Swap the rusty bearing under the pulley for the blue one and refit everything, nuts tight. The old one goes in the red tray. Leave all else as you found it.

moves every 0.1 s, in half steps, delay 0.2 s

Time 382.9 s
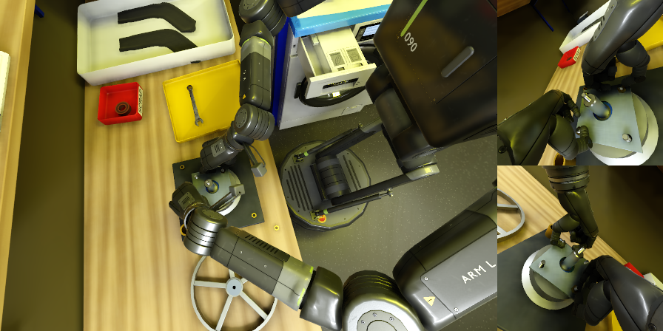C572 R470661299492600498405492470010t512529608i518563607m507543574r490540566l478539560e503609386 L455660278496600506570507429011t524473607i518437607m507457574r490460566l478461559e541598225

R500500554t501500500 L549502519t495497499e527494470
R483498535t500499500 L519496533t499500500e504494495
R475498513i499499500 L493498528i501505498e483498517
R478498507t499500500 L482498513i501508497
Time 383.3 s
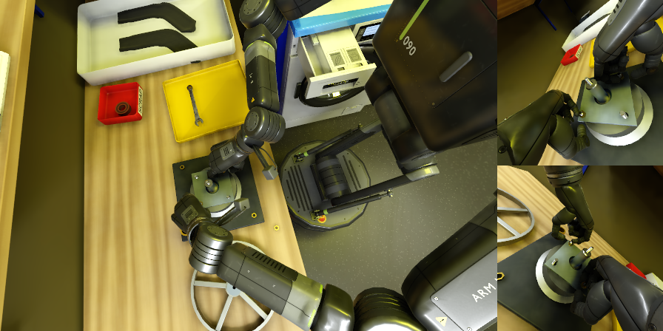C572 R476661297493600496405492468008t518531606i519564608m507543574r490540566l478539560e504610388 L458660270494600506572509431009t517468606i517433610m507457574r490460566l478461559e546598219

hold
Ri498501501 L497498500i500501500
Ri498502501 Li500499500
Ri498503501
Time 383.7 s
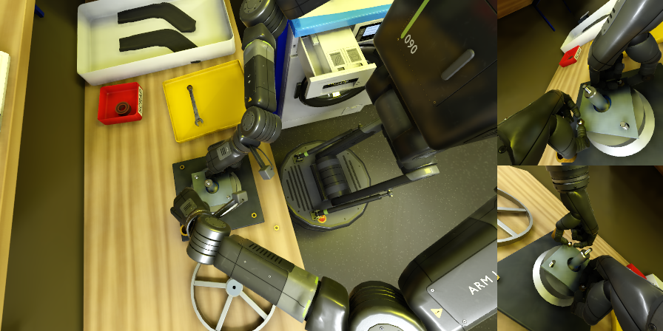C572 R474661297493600497405492469007t518531606i519561607m507543574r490540566l478539560e504610386 L457660274495600506571508430007t517469606i518438607m507457574r490460566l478461559e543597222

L502498513i500499500
R503498500 L507496530
Ri500499499 L495496524
L469496498t501499499
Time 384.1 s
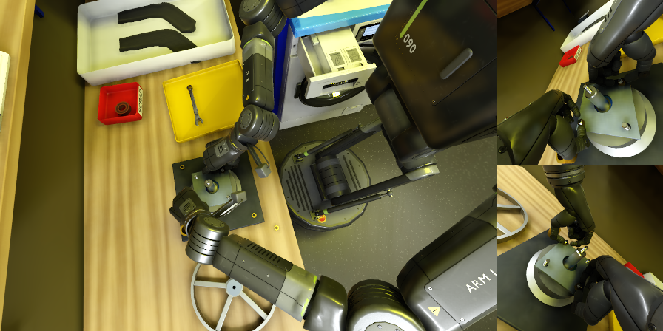C572 R472661299492600498405492470008t517531606i518564608m507543574r490540566l478539560e504609387 L456661274495600506571508430008t517470607i518437607m507457574r490460566l478461559e543597222

Ri500499500 L465496466
L492496452
L522498466t491495498
L553502511t497498499
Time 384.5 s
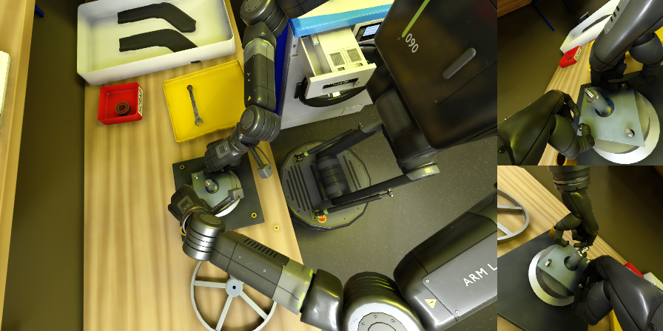C572 R473661299492600498405492470007t517531606i518563607m507543574r490540566l478539560e504610387 L455660276496600506571507430010t525472607i518437607m507457574r490460566l478461559e541598225

L541498542t499500500e513494483
L509498553
L470498530i500503499
L444496492i500501500
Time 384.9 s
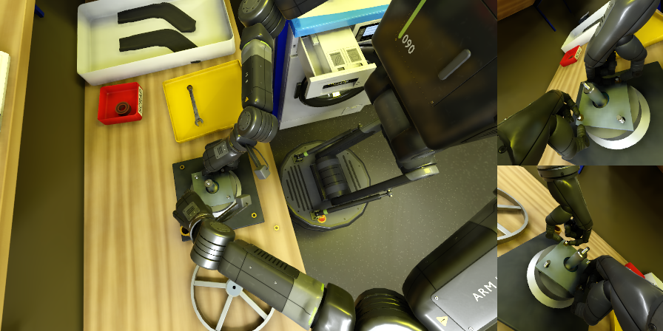C572 R472661298493600498405492470008t517531606i518563608m507543574r490540566l478539560e503610387 L459660274494600506571508430008t517469606i517434608m507457574r490460566l478461559e546597219

L459498461
L493500443
L525502454
L544502482t487502500
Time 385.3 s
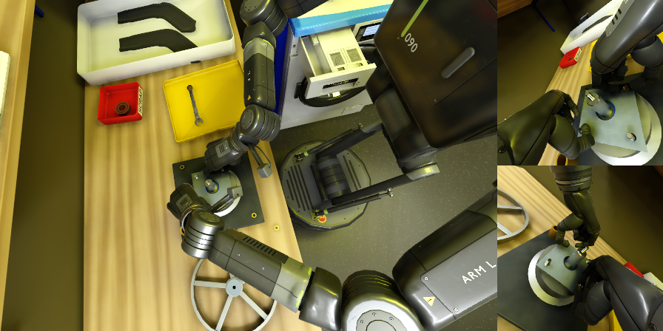C572 R473661299492600497405492470008t517531606i518563608m507543574r490540566l478539560e504610387 L455660277496600506571508430010t526471607i518437608m507457574r490460566l478461559e541598225

L535500517t488503500
L507502547t498501500e485498514
L473500530
L446494495t502500501
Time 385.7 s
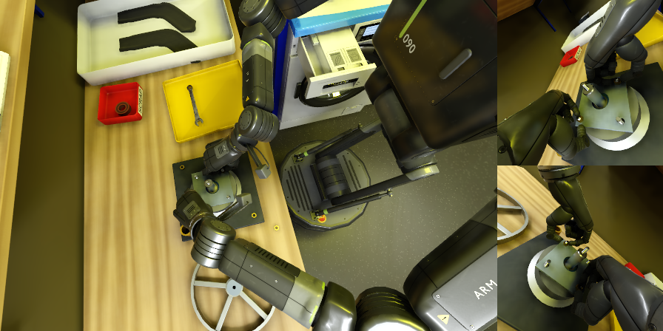C572 R472661298493600498405492470008t517531606i518563608m507543574r490540566l478539560e503610387 L459660273494600506571508430009t516469606i517434608m507457574r490460566l478461559e546598219

L461496464t501499500
L492498449t495497499
L523500463t490495498
L552502509
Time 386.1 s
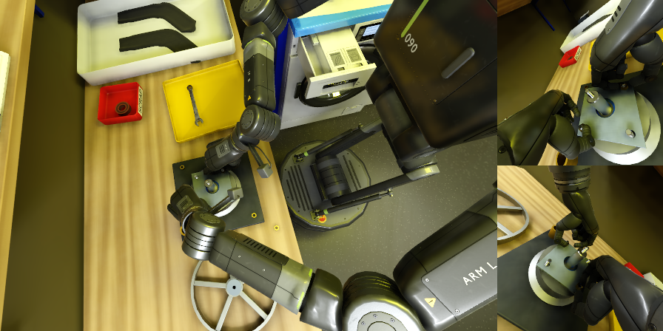C572 R473660299492600497405492470008t517531606i518563608m507543574r490540566l478539560e503610387 L455660276496600506571507430011t526473608i518437608m507457574r490460566l478461559e541598224

L543496541t499500500
L509496553t501500500e485496514
L473500530
L444496492
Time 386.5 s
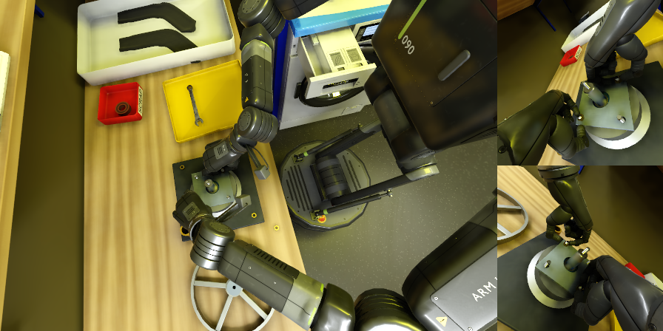C572 R472661298493600498405492470008t517531606i518563608m507543574r490540566l478539560e503610387 L459660273494600506571508430008t516469606i517434609m507457574r490460566l478461559e546598219

L461500461
L494500445t494498500
L524502455t491498499
L544500485t488502500
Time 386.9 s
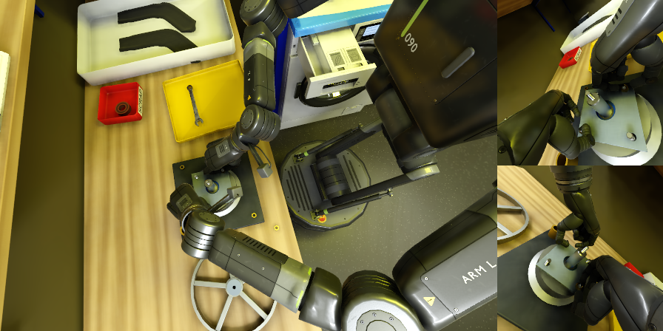C572 R473661299492600497405492470008t517531606i518563608m507543574r490540566l478539560e504610387 L454660276496600506571508430009t528471607i518437608m507457574r490460566l478461559e541598225

L537500530t493501500
L509502553t498500500
L474500532
L448494496t501500500e463496537
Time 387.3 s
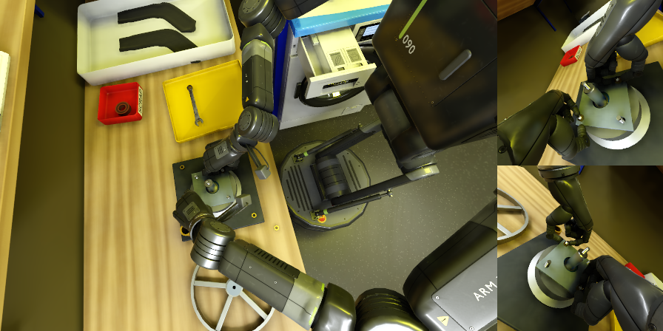C572 R472661298493600498405492470008t517531606i518563608m507543574r490540566l478539560e503610387 L459660273494600506571508430009t517469606i517434608m507457574r490460566l478461559e546597219

L461496461
L492498446
L524502455t489497499
L545502487t487498499
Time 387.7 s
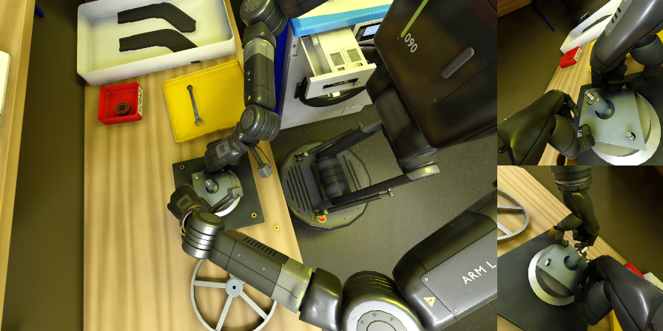C572 R473661299492600497405492470008t517531606i518563608m507543574r490540566l478539560e504610387 L454660276496600506571508430010t528472607i518437608m507457574r490460566l478461559e541597225

L539500536t496499499
L509500553t500500499
L474498532t501501500
L446494495
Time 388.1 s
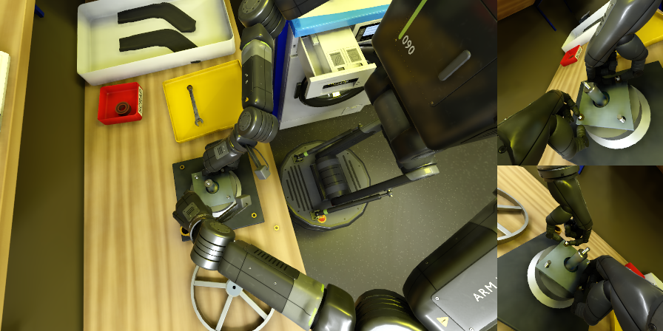C572 R472661298493600498405492470008t517531606i518563608m507543574r490540566l478539560e503610387 L459660273494600506571508430008t516468606i517434609m507457574r490460566l478461559e546597219

L461496461
L492500446e509494486
L522502456t489496499
L542500486t487500500
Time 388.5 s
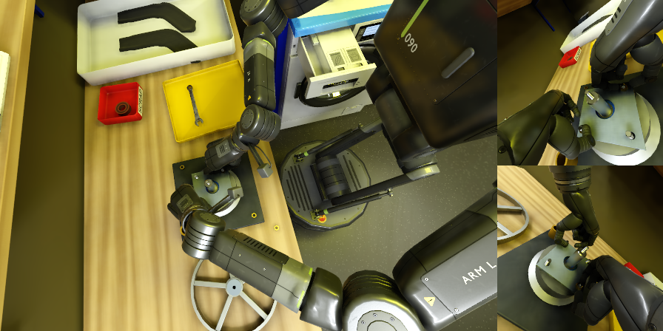C572 R473660299492600497405492470008t517531606i518563608m507543574r490540566l478539560e504610387 L455660276496600506571508430011t528472607i518437608m507457574r490460566l478461559e541598225

L539500533
L508500551t500501500
L473498530
L448496494
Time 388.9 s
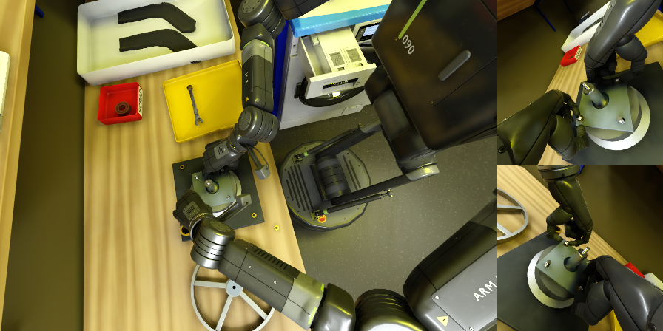C572 R472661298493600498405492470008t517531606i518563608m507543574r490540566l478539560e503610387 L459660273494600506571508430008t516468606i517434609m507457574r490460566l478461559e546597219

L461498461
L492498446
L523500458t491496499
L542500486t488500499e535490459
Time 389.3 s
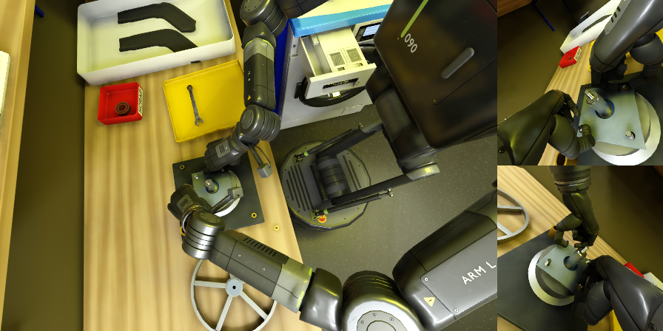C572 R473660299492600497405492470008t517531606i518563608m507543574r490540566l478539560e503610387 L455660276496600506571508430011t528472607i518437608m507457574r490460566l478461559e541598225

L536500525t495499499e514492482
L504500522t498500500
L482500509t500501500i501504498
L482496503i501502499
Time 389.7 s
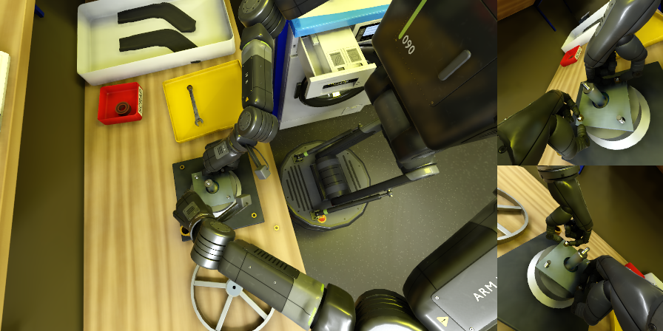C572 R472661298493600498405492470008t517531606i518563608m507543574r490540566l478539560e503610387 L459660273494600506571508430009t517469606i517433609m507457574r490460566l478461559e546597219

Lt501500500i500501500
hold
Li499500500
L504498505
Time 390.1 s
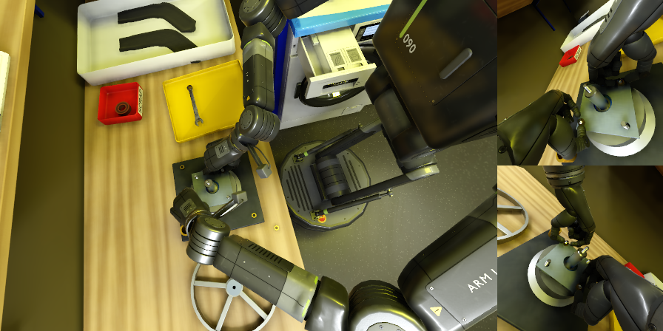C572 R472661299492600498405492470008t517531606i518563608m507543574r490540566l478539560e503610387 L457661274495600506571508430007t517469606i518437607m507457574r490460566l478461559e544597222

L504498519
L503498530
L481496511
L462496486
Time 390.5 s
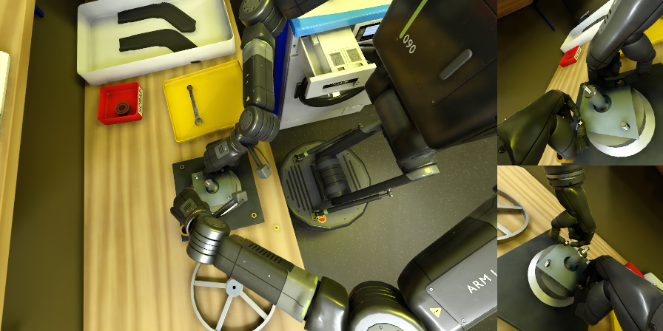C572 R472661298492600498405492470008t517531606i518563608m507543574r490540566l478539560e503610387 L457661275495600506571508430007t518469606i518437608m507457574r490460566l478461559e543597222

L478498467
L507498462t494496498
L540502490t495497498
L553500525t499499500e526492468
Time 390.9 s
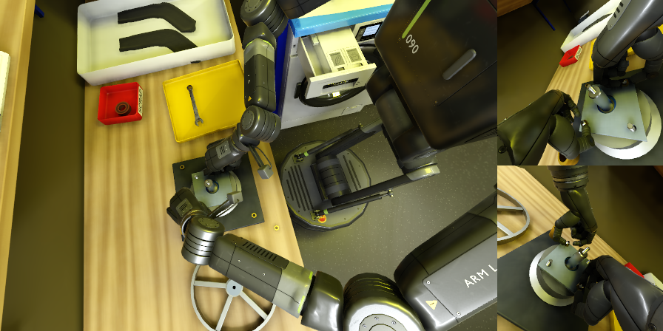C572 R473661298492600498405492470008t517531606i518563608m507543574r490540566l478539560e504610387 L455660274496600506571507430011t525473608i518437608m507457574r490460566l478461559e542598224

L526496548
L491500544t501501500
L453496510t500501500i500501500
L447498475
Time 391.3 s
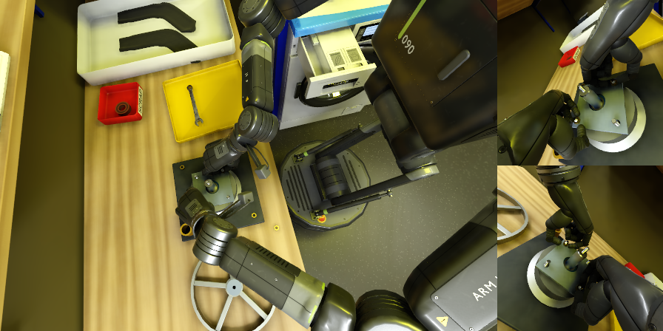C572 R472661298492600498405492470008t517531606i518563608m507543574r490540566l478539560e503610387 L460661275495600506571508430007t517469606i518436608m507457574r490460566l478461559e545597219

L475498453
L509502448t491497500
L535502469t487498499
L542500499t486502500
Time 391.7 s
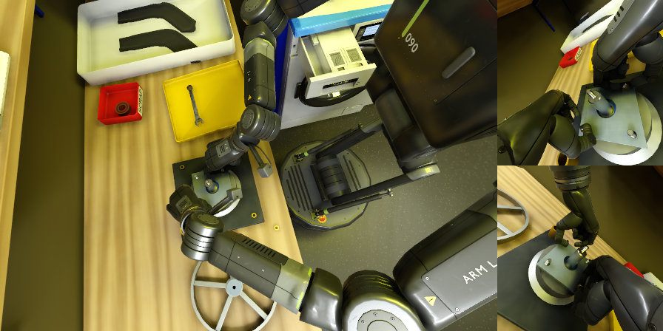C572 R473660299492600497405492470008t517531606i518563608m507543574r490540566l478539560e504610387 L455660276495600506570508430009t529471607i518437608m507457574r490460566l478461559e541598225

L520500527t497501500
L492502516t501501500e485498516
L478496504i500503498e481496519
Li500501499e490496510
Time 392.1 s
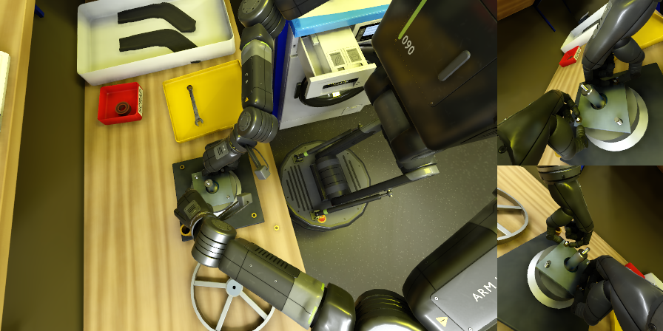C572 R472661298493600498405492470008t517531606i518563608m507543574r490540566l478539560e503610387 L459660273494600506571508430009t515469606i517434609m507457574r490460566l478461559e546598219

hold
hold
hold
R498484501t500499500i500501500 L503482500t501501500i500499500
